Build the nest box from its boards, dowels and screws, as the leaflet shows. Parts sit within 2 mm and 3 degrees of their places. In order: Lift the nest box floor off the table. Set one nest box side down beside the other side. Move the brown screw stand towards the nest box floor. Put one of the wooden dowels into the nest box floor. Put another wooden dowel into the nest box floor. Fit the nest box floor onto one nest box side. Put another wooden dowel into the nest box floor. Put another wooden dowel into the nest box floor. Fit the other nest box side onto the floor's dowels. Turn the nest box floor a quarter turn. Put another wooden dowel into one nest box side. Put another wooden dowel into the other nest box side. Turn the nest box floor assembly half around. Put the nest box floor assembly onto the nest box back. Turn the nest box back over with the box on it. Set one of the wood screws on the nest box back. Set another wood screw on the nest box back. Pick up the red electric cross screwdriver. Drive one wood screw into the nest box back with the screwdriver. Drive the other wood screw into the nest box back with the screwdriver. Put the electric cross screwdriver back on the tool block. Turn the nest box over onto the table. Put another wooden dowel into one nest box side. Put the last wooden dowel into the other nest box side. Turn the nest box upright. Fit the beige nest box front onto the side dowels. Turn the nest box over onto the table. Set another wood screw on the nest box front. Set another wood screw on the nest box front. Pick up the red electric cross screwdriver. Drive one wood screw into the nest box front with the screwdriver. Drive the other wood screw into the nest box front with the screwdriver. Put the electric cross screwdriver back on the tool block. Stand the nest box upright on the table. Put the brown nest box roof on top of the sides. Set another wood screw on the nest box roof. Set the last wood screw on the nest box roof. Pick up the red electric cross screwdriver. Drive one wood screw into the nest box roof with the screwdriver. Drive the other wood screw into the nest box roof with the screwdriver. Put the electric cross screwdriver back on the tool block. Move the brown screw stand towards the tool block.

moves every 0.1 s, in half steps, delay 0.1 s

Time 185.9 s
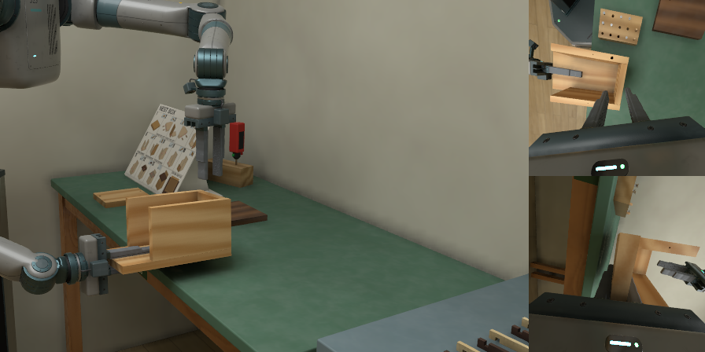C514 R445634602584503554492402518018e314592571 L472591623500600500555500584040e463502705

R532452468435502447500 L473466518500420500500e503476516
R532452470433502447500 L472472521500420500500e503482514
R529450475431502448500 L470478521500418500500e502488520
R528448477431502450500 L470484521500418500500e502494518
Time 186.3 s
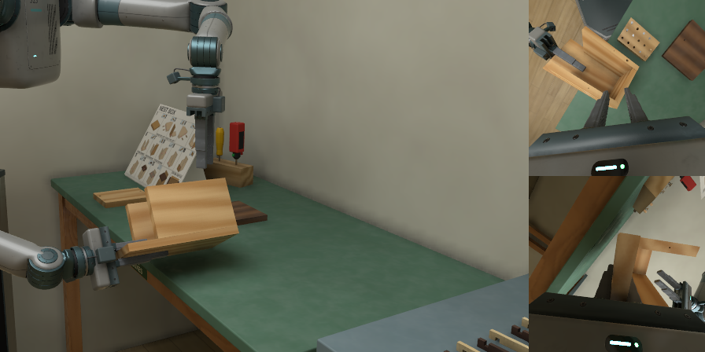C514 R451627596584501554467422553018e317593572 L468585625500600500513500599037e464498708

R525448482431502450500 L468488521500418500496e502492518
R522448487433500449500 L468492523500420500500
R518446490433500449500 L468492523502420500500
R516444497433500449500 L468496523502420500500
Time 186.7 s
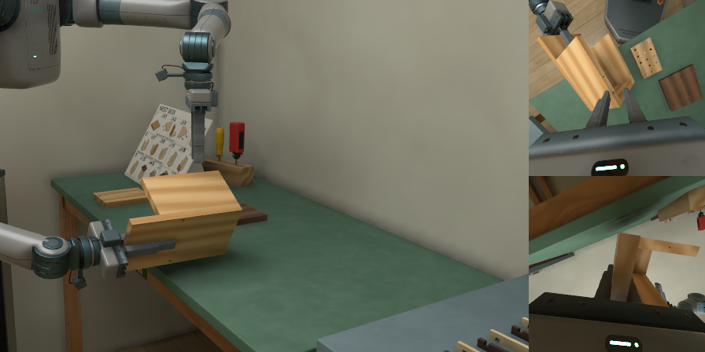C514 R455621593584502554451462578018e318594573 L464584629500600500468500595033e464497712

R514444499433502449500 L466498522500418500500
R510446506433500449500 L466502524500418500500
R507448511433500449500 L466504524500418500497
R502450518433500449500 L467508526500420500500e500508518
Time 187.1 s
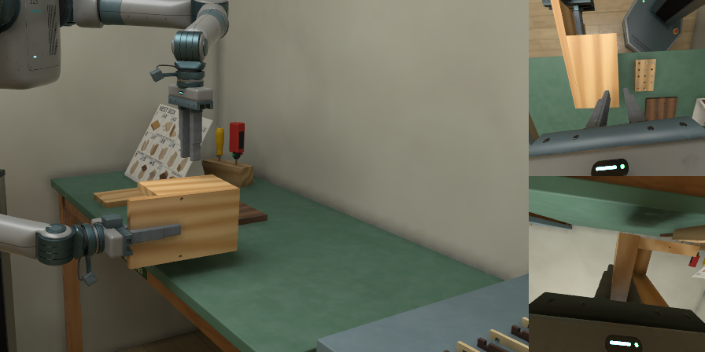C514 R457613593584502553447510584018e318595576 L459584632500600501430500571033e464498715

R499454523433500449500e503504530 L464510524500420500500e499508515
R494460528433500449500e499506533 L464512524500420500500e499510515
R491466535431498450500e498510535 L464514524500418500500
R490470539431498450500e497510544 L466514524500418500500
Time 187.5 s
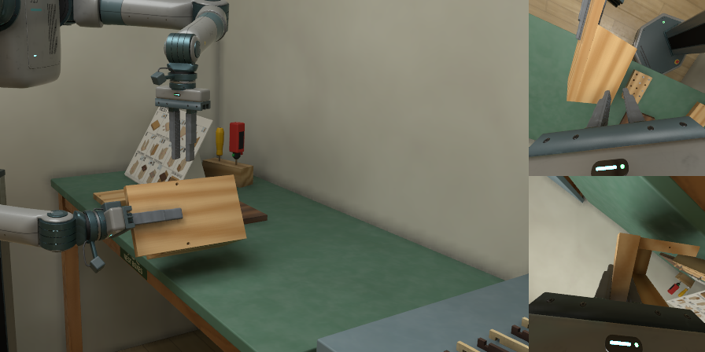C514 R457607596585502553455556570018e317596580 L454586635500600501406500533030e464499717

R489476541431498450500e497508550 L466516524500418500497
R486484546433500449500e496506556 L466520524500420500500
R482494547433500449500e495506561 L466522524500420500500
R482508549434498451500e495504562 L466524524502420500500
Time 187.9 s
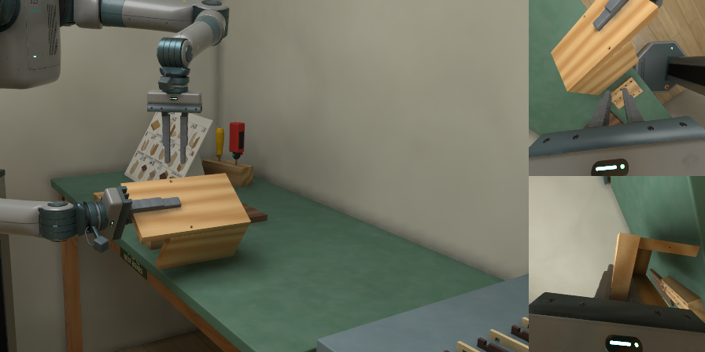C514 R456605602585501553474589539018e315596588 L449589639500600501401500488027e464503720

R482520547439498454500e499504560 L466526524502418500500
R486530538451498464500e503504552 L466528524500418500500
R488536527467500472500e508504543 L466532522500420500497
R491538516484498481500e511506530 L468534521500420500500
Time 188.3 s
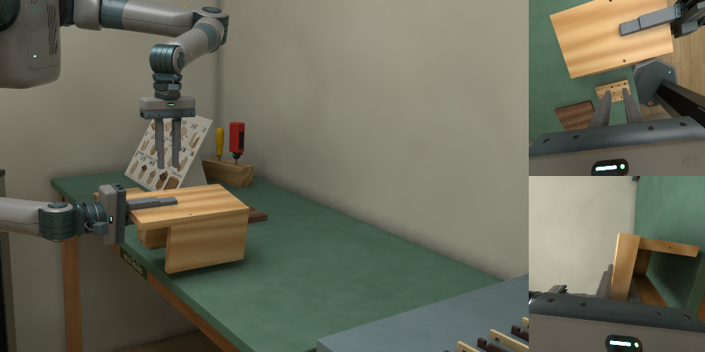C514 R453608609585501553494599508018e314596594 L444593642500600501413500451027e463507722

R496536509e515504521 L468536521500420500500
R498524502e513504513 L468538521500418498500
Re508502508 L468540521502418498500
L468544521502420498500
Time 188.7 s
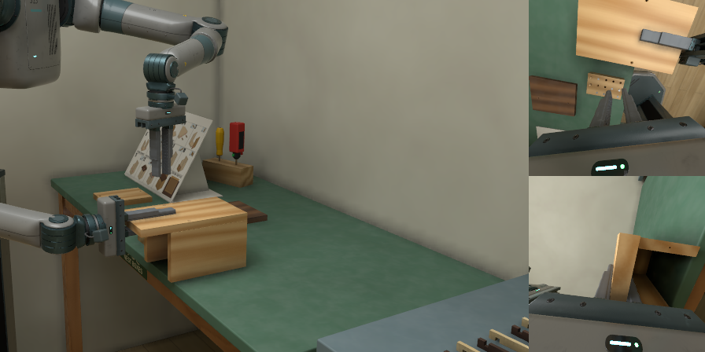C514 R453615610584500554500600500018e316597597 L440599645499600501443500418024e462514724

L470548521500420500497
L472554521500420500500
L474558520500418500500
L475564518500418498500
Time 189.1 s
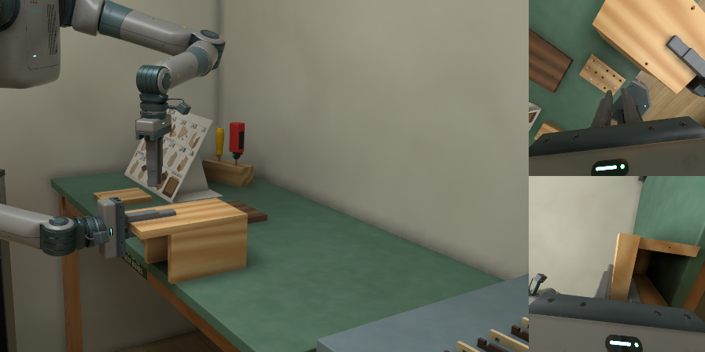C514 R453615610584500554500600500018e316597598 L434608649499600501490501400021e459527728

L477568515500420498500
L480576513500422498500e467576516
L484580512502428498500
L490580508502446498500
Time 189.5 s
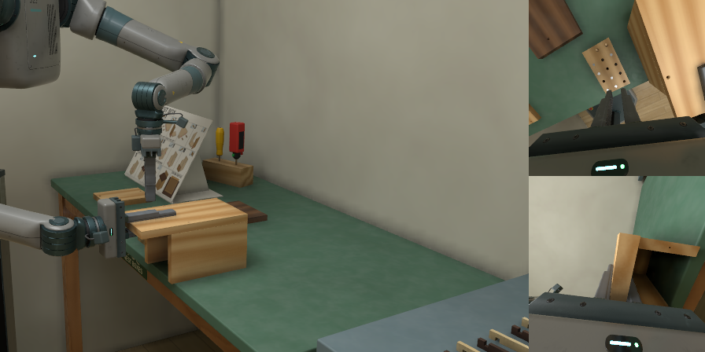C514 R453615610584500554500600500018e316597598 L431620651499600501534501406021e453540731

L493570506500464498500
L497546503
hold
L498506500500498500500
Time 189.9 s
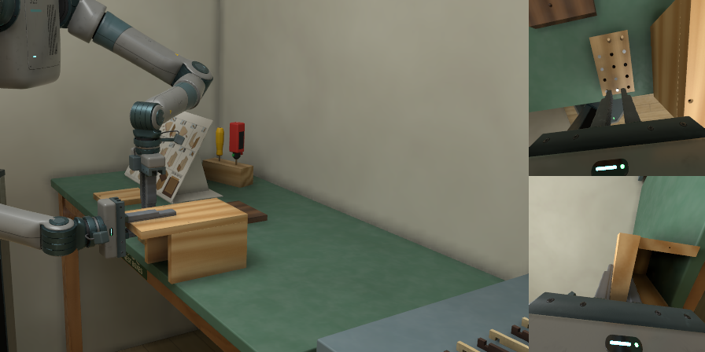C514 R453615610584500554500600500018e316597598 L430630652500600501553501415021e449547732

L498500500
hold
hold
L500512498498500500500
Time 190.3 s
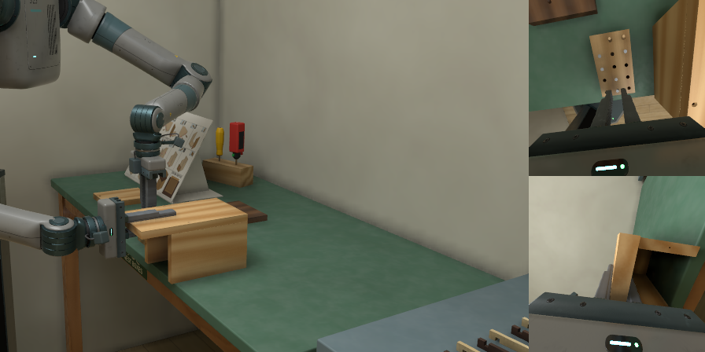C514 R453615610584500554500600500018e316597598 L430631652500600502553502415021e449547732

L502524498496498499500
L502534498
L500534500
L498524500
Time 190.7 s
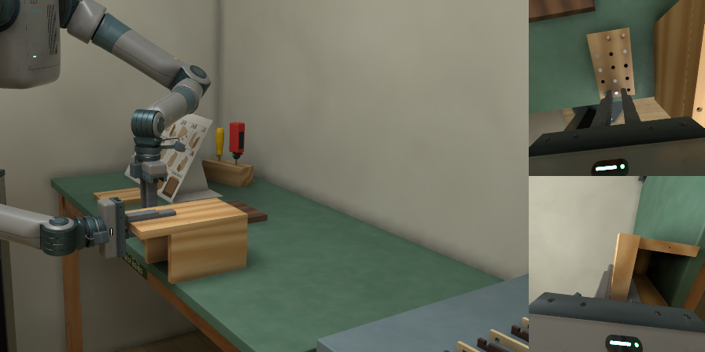C514 R453615610584500554500600500018e316597598 L431635652500600500554500416021e448550733

hold
hold
hold
L496498501500502500480
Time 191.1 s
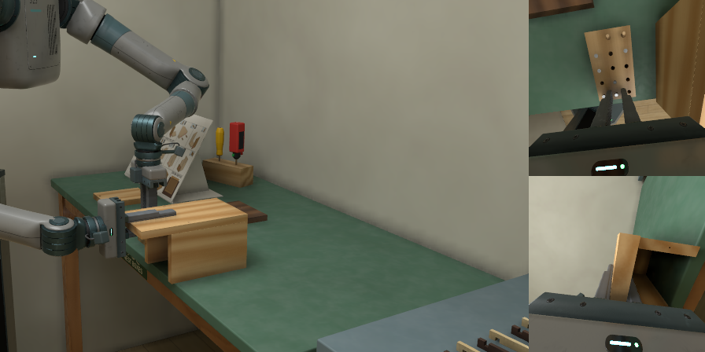C514 R453615610584500554500600500018e316597598 L431637652500600500554500416021e447551733

hold
hold
L498498500500500500500
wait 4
L498498498
hold
hold
L498474498e512482497
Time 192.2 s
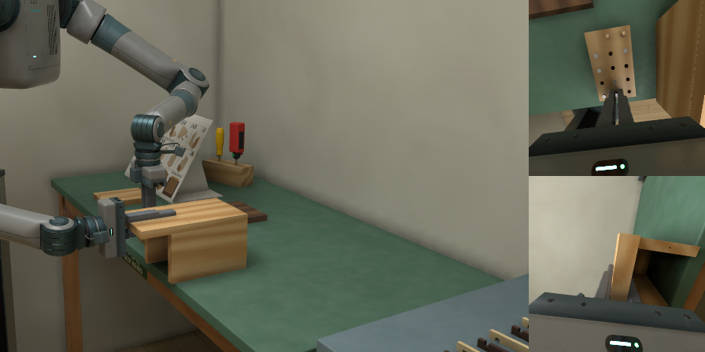C514 R453615610584500554500600500018e316597598 L431637651500600500553500416006e447551732

L498448498
L500424498
L502412498
L506392490e530444489
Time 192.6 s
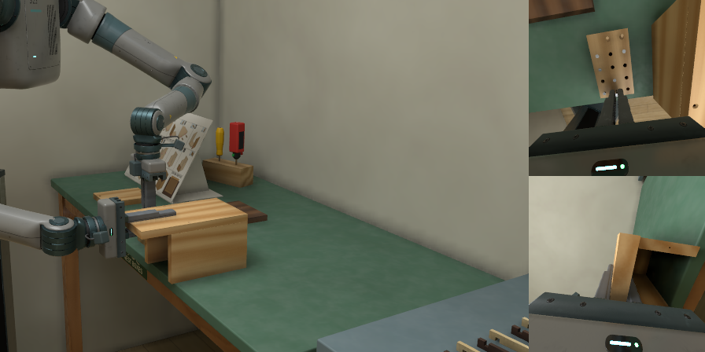C514 R453615610584500554500600500018e316597598 L431629651500600500553500416006e450546732

L512374479e536430478
L522362458e540420458
L532360442e540416442
L542366423
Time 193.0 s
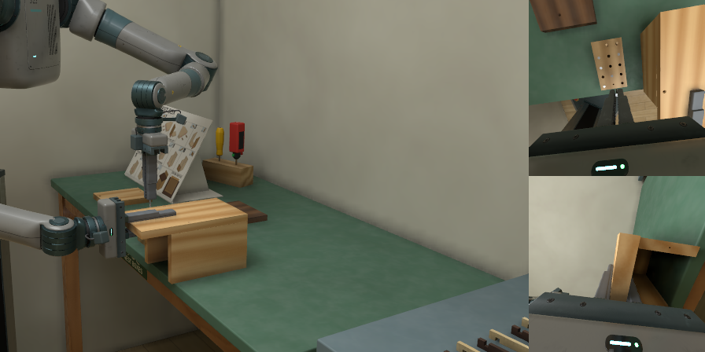C514 R453615610584500554500600500018e316597598 L433612648500600499554499416006e454537730

L551376409
L561390394
L566404383
L572422373
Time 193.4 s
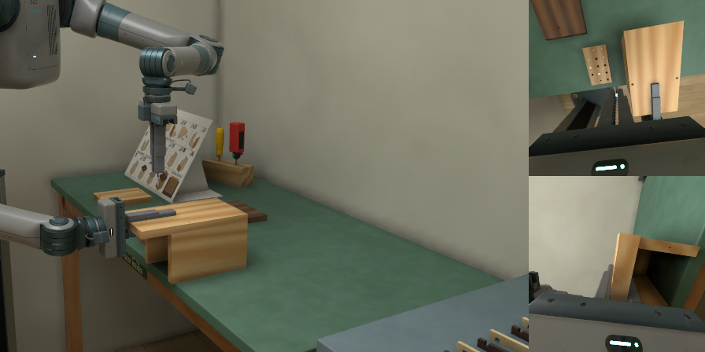C514 R453615610584500554500600500018e316597598 L442590632500600500554500416006e460522712

L575442369
L577474366500500498500e484464374
L576508371
L566554389
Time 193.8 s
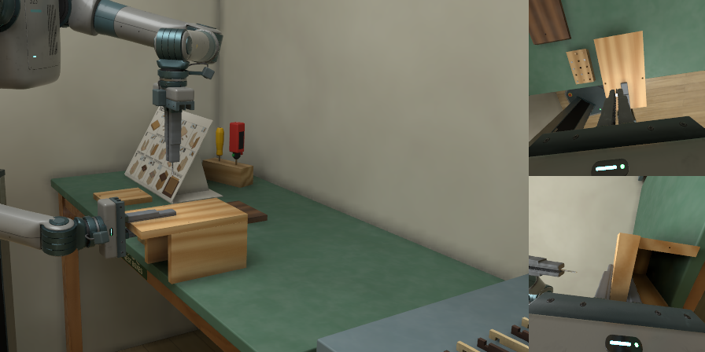C514 R453615610584500554500600500018e316597598 L454582611499600501553502416006e459516692

L551590415
L531602448
L517592474
L507564492
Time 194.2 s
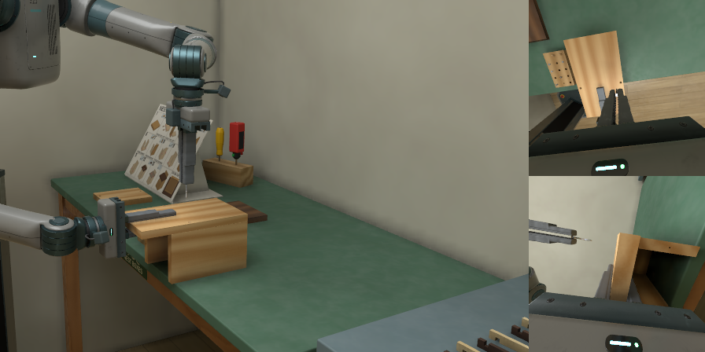C514 R453615610584500554500600500018e316597598 L462594597499600501554501416006e453522680

L502534500500500498500
hold
hold
hold
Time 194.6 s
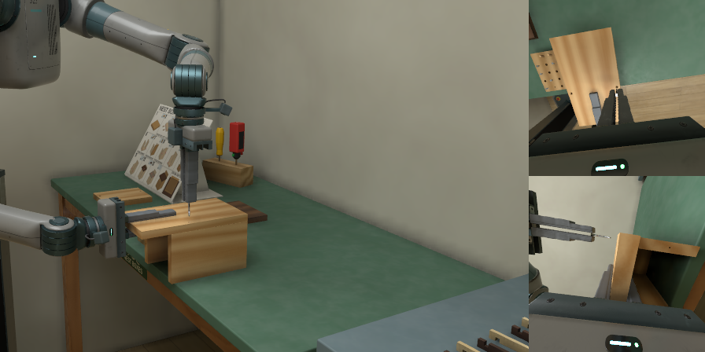C514 R453615610584500554500600500018e316597598 L463600596500600501553501416006e452525679

L498500502
L498506502
L499518504
L499528504498500498500
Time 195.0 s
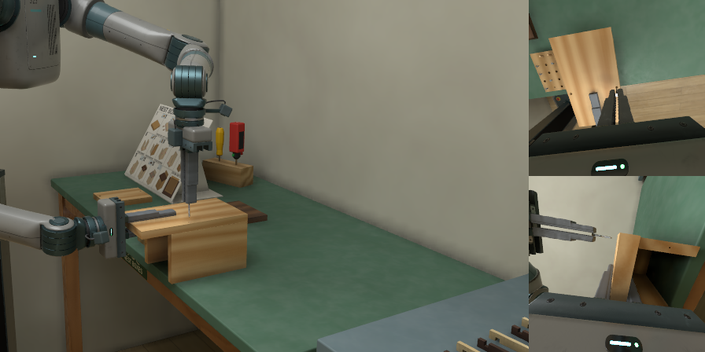C514 R453615610584500554500600500018e316597598 L463601596500600501554501416006e452525679

L499532504e496514501
L498532502
L498530502
L498524502
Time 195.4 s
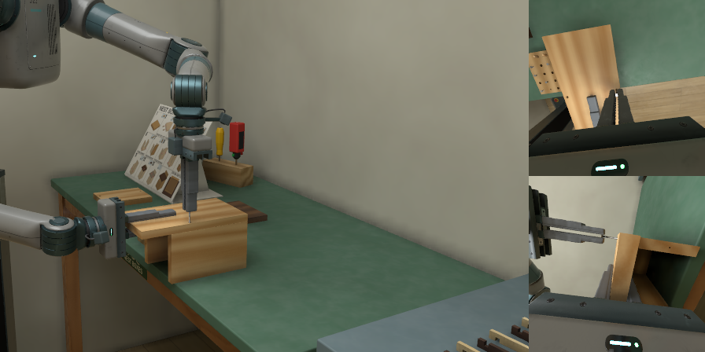C514 R453615610584500554500600500018e316597598 L463607596500600500554500416006e451527680

L498516502
hold
hold
hold
L498502502500500500514
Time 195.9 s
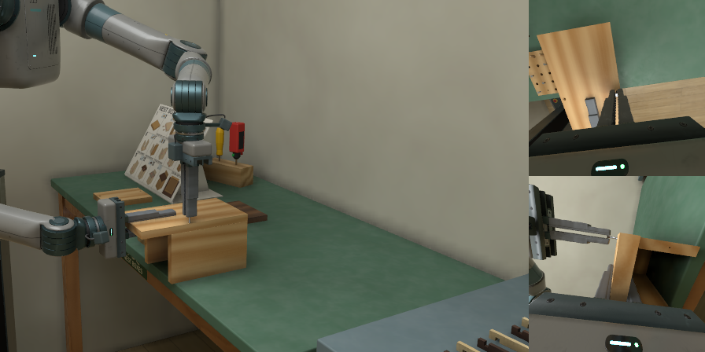C514 R453615610584500554500600500018e316597598 L463609596500600500554500416006e450529680

hold
hold
hold
L495482503
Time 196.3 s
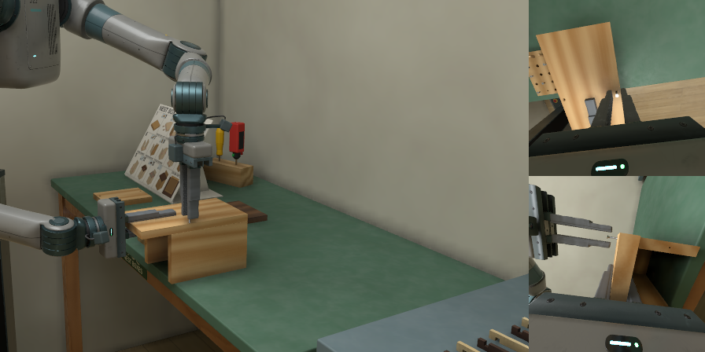C514 R453615610584500554500600500018e316597598 L464610596500600500554500416020e450529680

L493460508
L482444531
L461446564
L442464599e537490600
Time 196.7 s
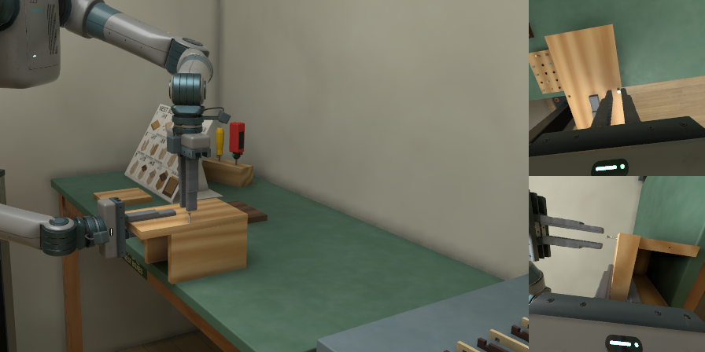C514 R453615610584500554500600500018e316597598 L461603600501600500554499416020e453526684

L427488623
L419510635
L414526640
L414540638
